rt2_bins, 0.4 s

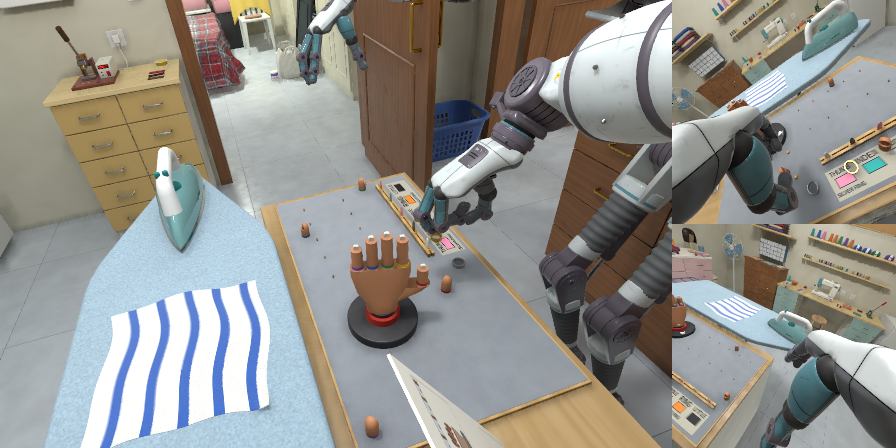R 662 -364 268, -6 25 -97, 97 24 0, 119, tips 21 -14 152, 30 130 154, 6 130 154. L 579 133 111, 0 1 -100, -100 -9 0, 24, tips 24 -28 133, 25 -89 135, 8 -54 93. Camera 872 661 573, -13 -79 -60, -97 22 -10

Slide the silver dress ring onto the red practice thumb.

0 128 128 128 128 128 128 0 128 128 128 128 128 128 128 128 128 113 121 79 129 128 97 212 128 129 128 128 130 128 128 128 128
